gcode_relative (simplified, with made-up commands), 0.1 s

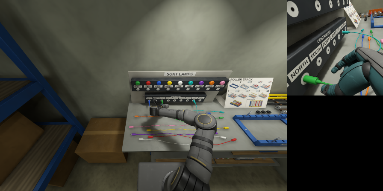R 620 -20 106, 81 1 -59, 1 -100 0, 17, tips 13 18 105, 13 60 105, 6 36 62. Base. Head 0 42. Camera 24 159 741, 75 0 -66, 0 -100 0

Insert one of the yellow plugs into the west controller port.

G91 G1 X-9.3 Y2.0 Z1.0 A0.0 B-0.1 C2.4 S16.1
M100 (thumb) 0.0 1.2 0.4
